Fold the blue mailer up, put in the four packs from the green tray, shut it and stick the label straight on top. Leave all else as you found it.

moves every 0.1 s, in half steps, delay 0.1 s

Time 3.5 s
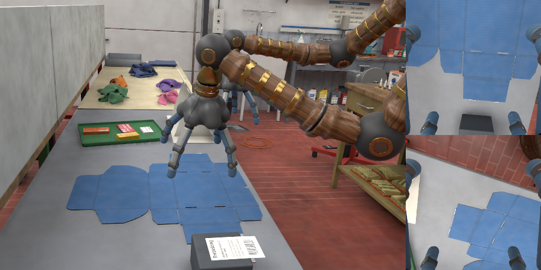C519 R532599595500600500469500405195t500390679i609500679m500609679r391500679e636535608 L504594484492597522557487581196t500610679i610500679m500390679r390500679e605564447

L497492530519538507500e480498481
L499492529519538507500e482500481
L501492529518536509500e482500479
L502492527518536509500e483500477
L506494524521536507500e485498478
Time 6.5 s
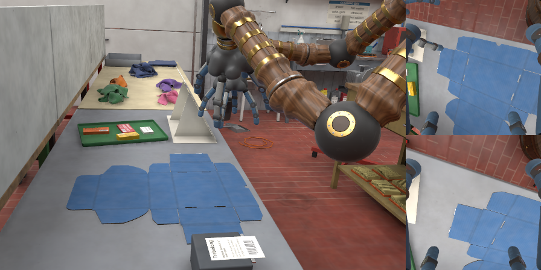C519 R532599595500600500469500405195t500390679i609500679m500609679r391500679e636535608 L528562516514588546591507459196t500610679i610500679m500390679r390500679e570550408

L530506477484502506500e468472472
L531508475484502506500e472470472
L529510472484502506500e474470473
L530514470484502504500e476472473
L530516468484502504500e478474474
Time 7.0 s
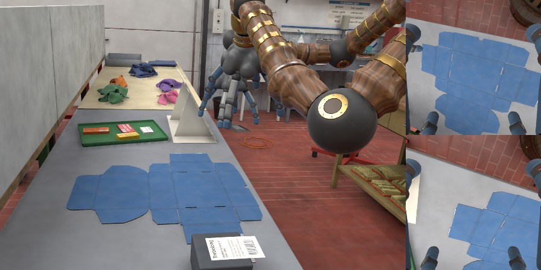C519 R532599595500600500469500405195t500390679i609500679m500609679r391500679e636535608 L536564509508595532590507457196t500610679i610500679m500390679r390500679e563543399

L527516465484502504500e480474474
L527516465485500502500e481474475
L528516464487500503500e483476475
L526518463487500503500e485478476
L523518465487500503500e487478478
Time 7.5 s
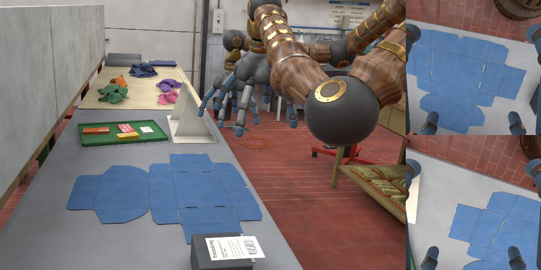C519 R532599595500600500469500405195t500390679i609500679m500609679r391500679e636535608 L542569501504598520590505456196t500610679i610500679m500390679r390500679e559537391

L523516465487500501500e488478481
L521514464489500501500e490480481
L521514466489500501500e492484484
L518514469489500501500e491484485
L517512471492500500500e493486486
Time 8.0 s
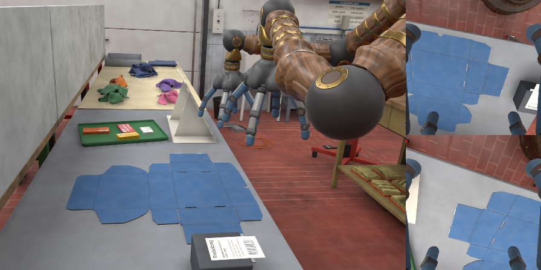C519 R532599595500600500469500405195t500390679i609500679m500609679r391500679e636535608 L548574490501600508590503456196t500610679i610500679m500390679r390500679e557532385

L517510473494500501500e495488486
L514508475494500501500e494488490
L512508478494500501500e494488492
L511508482494498501500e495492495
L510504486e497494497
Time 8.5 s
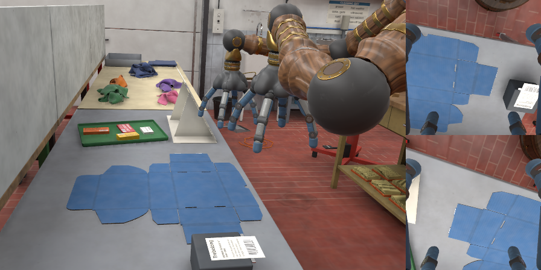C519 R532599595500600500469500405195t500390679i609500679m500609679r391500679e636535608 L552578484500600502590501456196t500610679i610500679m500390679r390500679e556528381

L509502490498500500500e497494497
L506502491498500500500
hold
hold
hold
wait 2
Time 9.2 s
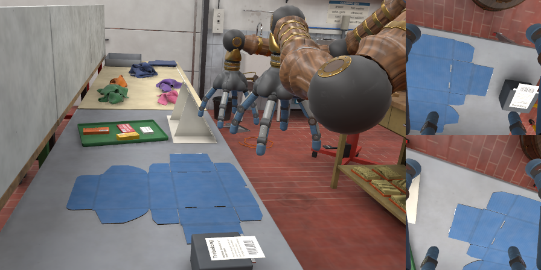C519 R532599595500600500469500405195t500390679i609500679m500609679r391500679e636535608 L553578482500600500590500457196t500610679i610500679m500390679r390500679e556528379

L503498497
hold
hold
R496486456500502500500t500501500i499500500m500499500r501500500 Lt500499500i499500500m500501500r501500500
R491474411500504500500t500507500i494500500m500494500r506500500 Lt500493500i493500500m500507500r507500500
R489470394502504500500t500512500i488500500m500488500r512500500 Lt500488500i488500500m500512500r512500500
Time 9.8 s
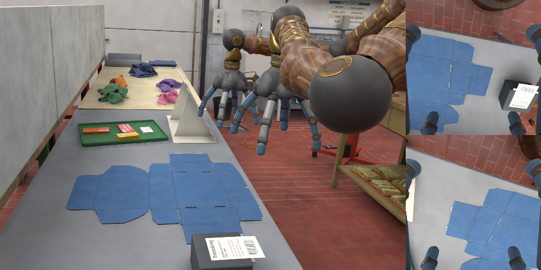C519 R532598592500600500468500405195t500391679i609500679m500609679r391500679e635536607 L553578482500600500590500457196t500609679i610500679m500390679r390500679e556528379

R488472396500506500500t500511500i489500500m500489500r511500500 Lt500489500i489500500m500511500r511500500
R490472397500506500500t500508500i489500500m500489500r511500500 L502498499t500492500i489500500m500511500r511500500
R490472397500504500500t500505500i489500500m500489500r511500500e454498470 Lt500495500i489500500m500511500r511500500
R490472399500504500500t500505500i489500500m500489500r511500500e452494470 Lt500495500i489500500m500511500r511500500
R489472401498504500500t500506500i489500500m500489500r511500500e450492469 Lt500494500i489500500m500511500r511500500
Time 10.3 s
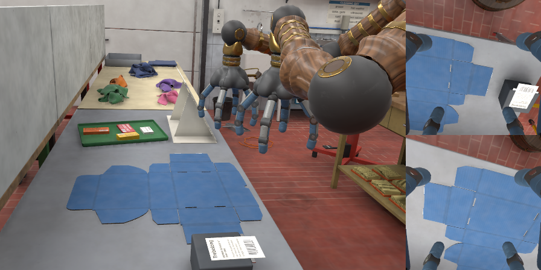C519 R529591563500600501463500407167t500406679i592500679m500592679r408500679e626538598 L553578481500600500590500457167t500595679i592500679m500408679r408500679e556528379

R490472399498504500500t500507500i489500500m500489500r511500500e443476482 Lt500493500i489500500m500511500r511500500
R490472399500504500500t500508500i489500500m500489500r511500500e436458492 Lt500492500i489500500m500511500r511500500
R489472401500504500500t500508500i489500500m500489500r511500500e435456486 Lt500492500i489500500m500511500r511500500
R489470401498504501500t500509500i489500500m500489500r511500500e435456480 Lt500491500i488500500m500512500r512500500
R490470399498506501500t500509500i489500500m500489500r511500500e434458474 Lt500491500i488500500m500512500r512500500
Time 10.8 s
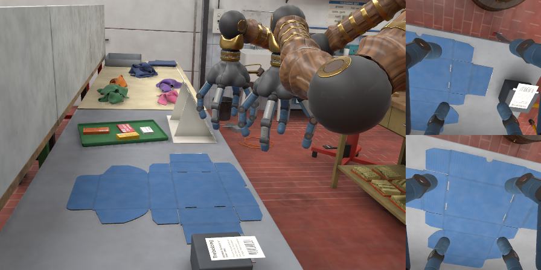C519 R525582532500600501459501409136t500418679i574500679m500574679r426500679e610531593 L553578481500600500590500457137t500582679i574500679m500426679r426500679e556527379

R492474407t500509500i488500500m500488500r512500500e441470463 Lt500491500i488500500m500512500r512500500
R495484443498502500500t500509500i488500500m500488500r512500500 Lt500491500i488500500m500512500r512500500
Rt500510500i488500500m500488500r512500500 Lt500490500i488500500m500512500r512500500
R504498501t500512500i487500500m500487500r513500500 Lt500488500i488500500m500512500r512500500
Rt500512500i487500500m500487500r513500500 Lt500488500i487500500m500513500r513500500
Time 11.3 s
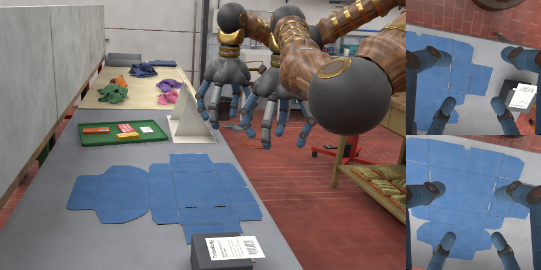C519 R523578516500600501456501410104t500433679i556500679m500556679r444500679e598524586 L553578481500600500590500457104t500567679i556500679m500444679r444500679e556528379

Rt500512500i487500500m500487500r513500500 Lt500488500i488500500m500512500r512500500
Rt500513499i494500499m500494499r506500499 Lt500487500i494500500m500506500r506500500
Rt500513499i495500499m500495499r505500499 Lt500487500i495500500m500505500r505500500
R504498501t500502499i497500499m500497499 Lt500495499i498500499m500502499r502500499
Rt500506498i486500496m500486496r513500496 Lt500493498i487500496m500513496r513500496
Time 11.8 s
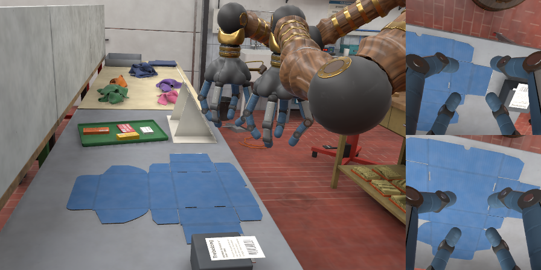C519 R523578517500600500456500410070t500453679i543500679m500543679r457500679e599525586 L553578481500600500590500457071t500547679i543500679m500457679r457500679e556528379

Rt500502500i499500500m500499500r501500500 Lt500497500i499500500m500501500r501500500
Rt500503501 Lt500495499i494500498m500506498r505500498
Rt500502501 Lt500487496i485500494m500515494r515500494
Rt500501501i502500501m500501501r499500501 Lt500499500i502500500m500498500r498500500 B502501499
Rt500510497i485500495m500485495r515500495 Lt500502502i508500503m500492503r492500503 B508503495
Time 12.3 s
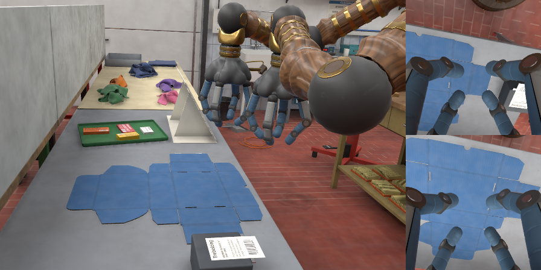C519 R523578517500600500456500410065t500455679i540500678m500540678r459500678e599525586 L553578481500600500590500457054t500539677i533500676m500467676r466500676e556528379

Rt500502500i501500500m500501500r499500500 B517507489
R498500501m500504501r496500501 B525510484
B532513480
Li501500500 B537515478
Lm500499500 B541516475
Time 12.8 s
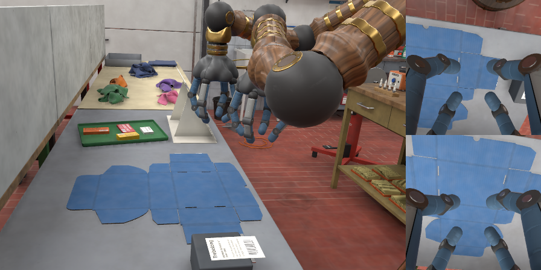C519 R512578524500600500451500413063t500459679i541500678m500541679r459500679e593525589 L540578487500600500588500452063t500542679i541500679m500459679r459500679e541528384

B541516474
B540516475
B536514477
B531512480
B525510485
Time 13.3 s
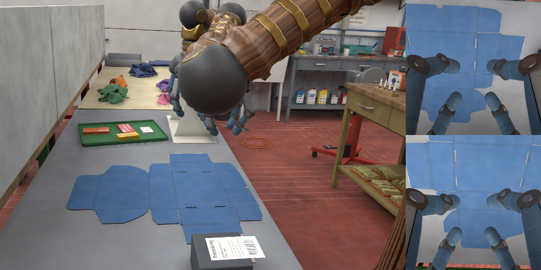C519 R495578538500600500443500418063t500458679i541500678m500541679r459500679e581525595 L519578499500600500583500444064t500542679i541500679m500458679r459500679e510528396

B517507489
B508503494
hold
hold
hold
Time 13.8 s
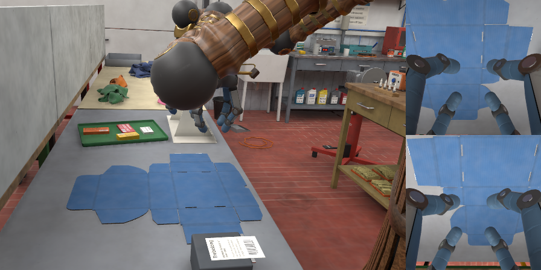C519 R490578543500600500441500419063t500458679i541500678m500541679r459500679e577525598 L514578502500600500581500441064t500542679i541500679m500458679r459500679e499528401

hold
hold
hold
hold
hold
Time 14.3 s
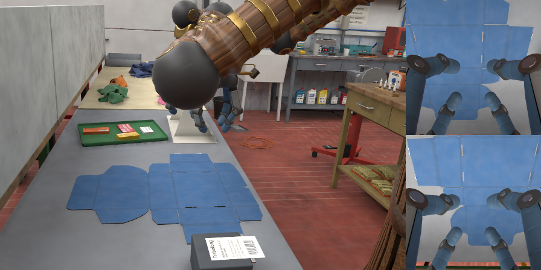C519 R490578543500600500441500419063t500458679i541500678m500541679r459500679e577525598 L514578503500600500581500441064t500542679i541500679m500458679r459500679e499528402

hold
hold
R502502500 L502504500
R502512500e496512499 L502512500e500512502
R502526500e496526499 L502524500e497526503
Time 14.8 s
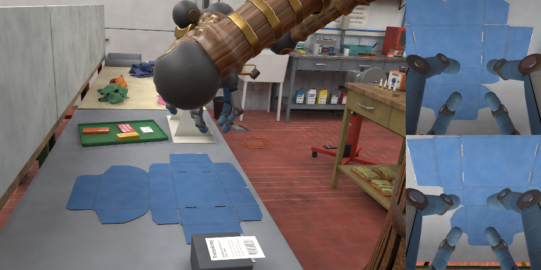C519 R491578543500600500441500419063t500458679i541500678m500541679r459500679e577525598 L514579502500600500581500441064t500542679i541500679m500458679r459500679e499528401

R502536500e496538499 L502536500e497538503
R502544500e499542498 L502544500e500544502
R502552499e501546496 L502552500e504546501
R504546499e499542498 L502548499e502542500
R504540501e498540500 L504540499e500540502
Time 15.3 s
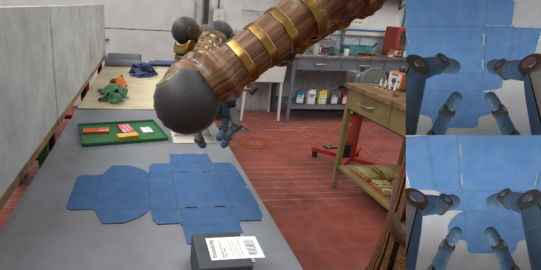C519 R490590543500600500441500419063t500458679i541500678m500541679r459500679e578535598 L514590503500600500581500441064t500542679i541500679m500458679r459500679e499538401

R502538500e498538500 L504538499e500540502
R502536500e496538499 L502536500e498538501
R502536500e496538499 L502538500e497538503
R502538500e496540499 L502538500e500540502
R502538500e498540500 L502538499e500540502
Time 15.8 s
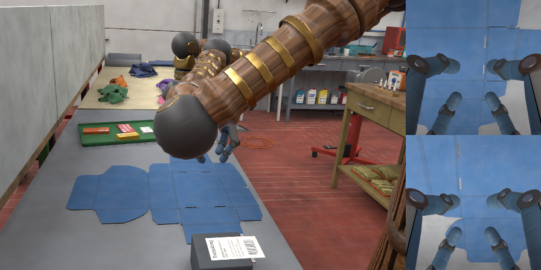C519 R491602543500600500441500419063t500458679i541500678m500541679r459500679e578547598 L514602503500600500581500441064t500542679i541500679m500458679r459500679e499549401

R502540500e498540500 L502540499e500540502
R504538501e498540500 L502540500e500540502
R504538499e498538500 L502538500e499540504
R502538499e496538499 L504536501e499540504
R502538500e496538499 L504538501e500540502
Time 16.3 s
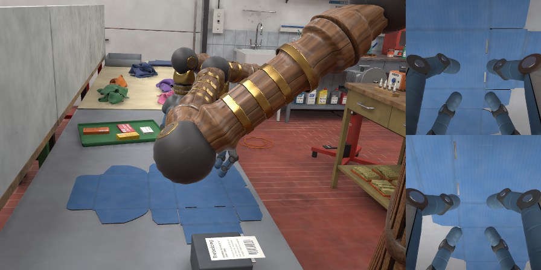C519 R491613543500600500441500419063t500458679i541500678m500541679r459500679e578558598 L514613502500600500581500441064t500542679i541500679m500458679r459500679e499561401

R502534500e496538499 L502534500e497538503
R502524500e494532501 L502524500e495532505
R502510500e496518501 L502512500e495518503
hold
hold
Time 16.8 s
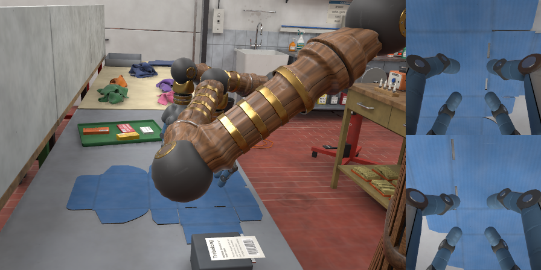C519 R490620543500600500441500419063t500458679i541500678m500541679r459500679e577567598 L514620503500600500581500441064t500542679i541500679m500458679r459500679e499570402

hold
hold
R502506499 L502506500
R500538498 L500536498e485478494
R498570500 L499568498e488480489
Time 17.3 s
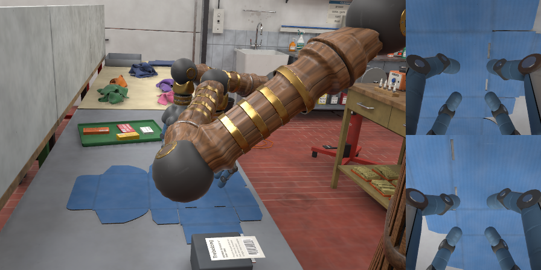C519 R491620543500600500441500419063t500458679i541500678m500541679r459500679e577567598 L514621503500600500581500441064t500542679i541500679m500458679r459500679e499570401

R496572499 L497570497e504500491
R499556498 L500556498
R502540500 L500538498
R504528501 L502526499
R504518501 L502518499
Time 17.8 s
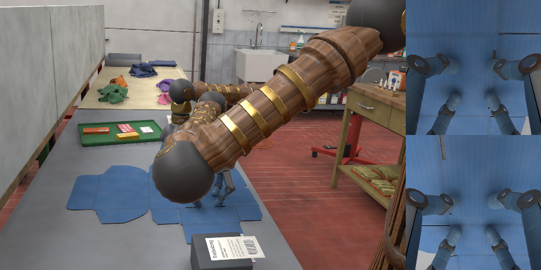C519 R490636542500600500441500419063t500459678i542500678m500541678r459500678e580572595 L513636502500600500581500442064t500541679i541500679m500458678r459500678e499569399

Ri500500501
Rt500499501m500501501
Lt500501501
Ri501499502 L500518500500502500500t500501501r499501501
R503518505500502500500 L498518501500504500500t500502501i501501501
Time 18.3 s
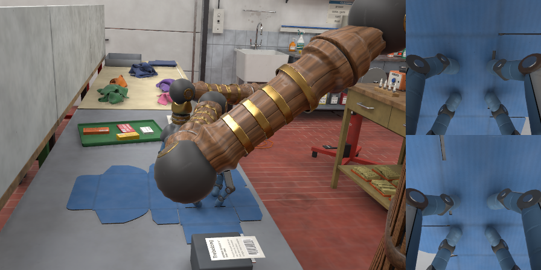C519 R490636542500600500441500419063t500459678i541500678m500541678r459500678e580572594 L513636502500600500581500441064t500541679i541499678m500458678r459500678e499569399

R506518510500506500500r499499501 L495518503500506500500m500500501
R508518516500512500500t500498501 L490518506500510500500
R511518523500516500500m499500501r498498501 L485518509501514502500m501499502
R513518530502518499500t500496502m498499501 L478518513501518502500r499496502
R514518534502520499500i501495502 L473518516501522502500t500498500m502496502r498495502
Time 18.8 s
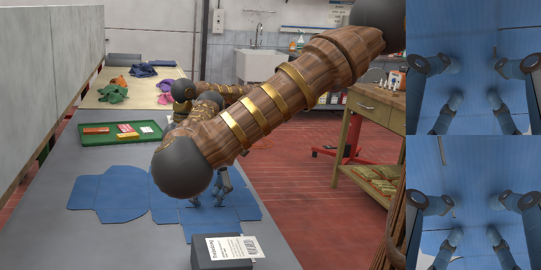C519 R491636545500600499434499425063t500461678i542503679m501544679r460502678e582573595 L512636503501600499576499435063t500545679i541502678m499462678r459503678e498568401

R514518536502522499500t500495502i501494501m497498501r497497502 L473518518501522502500r497495502
R516520537502522499500t500494502m497497500 L473518518503522505500t500495499i502497501m501492502r496494502
R518520535504522499500i501494501 L475518519503522505500i502495502m501491503
R519520533504522499500t500493502i501495501m497497500r496497502e521510507 L475518519501522502500t500496500m501491503r494494503
R517520533502522499500t500493502i501494501r495497502 L474518520501522502500t500496500i503494502m501491503
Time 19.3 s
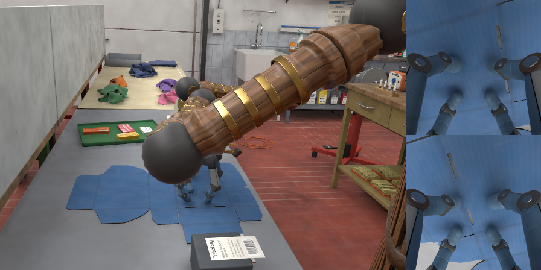C519 R493636551499600499422499437063t500461678i542501679m501543679r460501679e587576596 L507636507501600499562499422062t500543679i541504678m500462678r461501678e493563405

R517520533502522499500t500493502m497498500 L474518522501520502500t500498500i503493502m500490503r493494503e486482517
R519520531502522499500t500493502m498499500r494497502 L473518524501520502500i503492502m500490504r492494503
R519520531502522499500t500493502 L475518525501520502500m500489504
R520520530502520499500 L476518523501520502500i503493502r491495503
R520520530502520499500r493497502 L478518523501520502500r491495503
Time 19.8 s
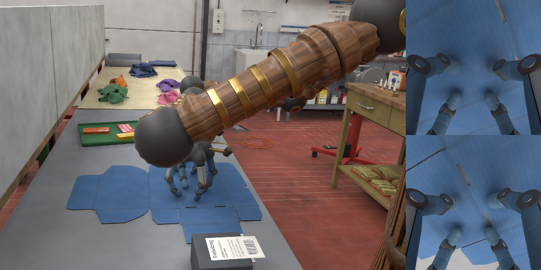C519 R497636559500600499410499456063t500458679i542500679m499541679r460500679e592579598 L500636512501600500544499410060t500540679i541501679m501461678r461500678e489557410

R519520525502518499500m499500500 L480518524500520502500t500500499m499488504
R517520523500516498500 L483518520500516502500t500501500m499488503r491495503
R516520520500514498500t500494502 L486518517500510502500m499488503
R513518515502510499500m499501500r493496502 L489518512500508502500m499488503r490497503
Ri499496500 L492518508t500501500
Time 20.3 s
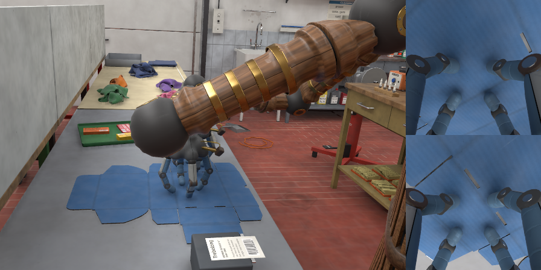C519 R500636563500600499405500470063t500458679i543499679m499541679r459501678e597581598 L496636517501600500530500405063t500541679i542500679m501459679r459499679e487554414

Rt500495502m500501500r493497502 Lm499489503
Ri498497500r493497502 Li502494501
Rm500501500 Li501494501m498490503
R504514507 L499514504
R502492509502498500500 L502492500r490497502
R495468511502494500500t500495502i498498500 L508470494500496500500m498491502
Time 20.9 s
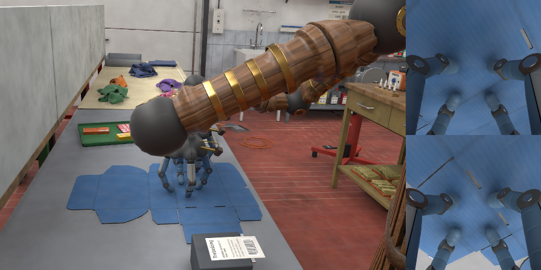C519 R500636563501600500404500470066t500457679i542498679m499542679r457499679e597582598 L496636517500600500529500404067t500542679i542497679m500455680r457498679e486554414

R473464518500484502500t500501500i499501500m501500500r499500501 L532466471500488500500i499502499m500499500r499501500e500494475
R453476523500472500500t500504499i500503500r504502499e454450522 L558476446500480502500i498505499m501507498r506503499e508504459
R439490528500466500500t500505498r506503498 L572490433500476500500m501509498r508503498e521520448
R432496533500464502500 L575498428498474500500e528526443
R432500535500462502500 L575502428498474500500i500501500r503501499e533528442
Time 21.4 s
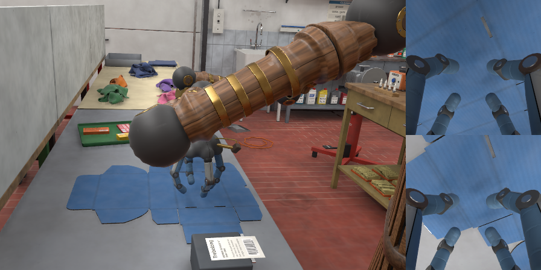C519 R489631570501600500414501450065t500457679i541500679m500542679r457499679e588572602 L508630506499600501544501410067t500542679i542499679m499456680r456499679e488555405

R432500535500462502500 L577502428499474498500e535528441
R434500535500464502500 L577502428499474498500
R438502534501466502500 L577502428498474500500
R450510527501472502500 L577500428498474500500
R465518518501480502500 L577502428498474500500
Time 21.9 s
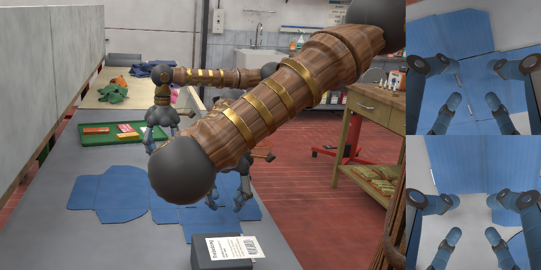C519 R470631579501600500436501423064t500458679i541500679m500542679r458500679e573559601 L529631486499600501565501424065t500542679i542500679m500457679r458500679e499563387

R483528510501490502500 L577502430498474500500
R497534503500496502500 L572504433499476498500
R502524500 L556512448499482498500
L537520466496488499500
Ri501500500r500500501 L520530484496494499500
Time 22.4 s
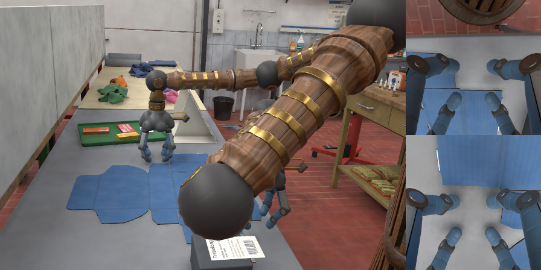C519 R466637581501600500442500419064t500458679i541500679m500542678r458500678e569558597 L546632469500600501580501440065t500542679i542500679m500457679r458500679e512567371

L507534498
L502522500
Rm499500501r499500501
Lm501500500
Rr498500501
R506508499m499501501 L500506500
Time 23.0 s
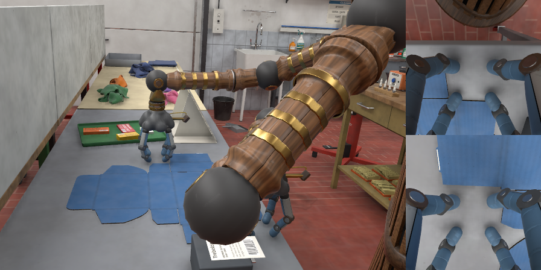C519 R466637581500600500442500419063t500458679i542500679m501541679r459500679e569558597 L548637468500600500581500441064t500542679i542500679m499458679r458500679e514568370

R512508493i500501500 L495506505
R517508488 L489506510m501500500
R520508495500502500500 L486506507
R517508504500504498500t500499501r500501501 L485506501500504500500
R519508515500508498500t500499501i501500501 L482506498500508500500r499499501
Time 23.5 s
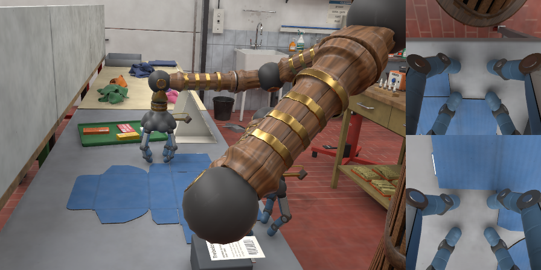C519 R468637580499600500441499419063t500459679i541501678m499541679r457500679e571560598 L546637469500600500581500441063t500542679i541501678m500459678r459501678e513568370

R524508520500510498500e514502512 L477506494500510502500m500498501
R530508528499514498500m501500500r500499500 L470506495500512502500i501498501r498498502
R533508533499516498500i501499500 L464506495500514502500r497498502
R537508534500516498500 L458506494500516502500t500500501m499497502
R539508534500518498500t500497501r499498501 L456506495500518500500m499496502r495498502
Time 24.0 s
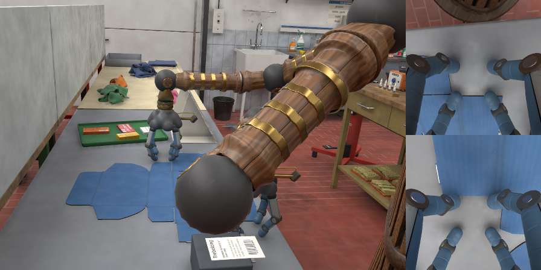C519 R473637585499600500434499425063t500460679i541501679m500543679r458501679e577561602 L541637468501600500575500434062t500542679i542501679m501460678r461501678e510562368

R539508532500518498500i501499501 L456506495498518500500i500498500
R540508530500518498500m500499500r499498500 L455506497500518502500m499496501r494499501
R542508529500518498500t500497501 L455506499500518502500m498495501
R542508529499518498500t500497501 L454506501500518502500r494499501
R541508527499518498500 L454506503500518502500i499501500
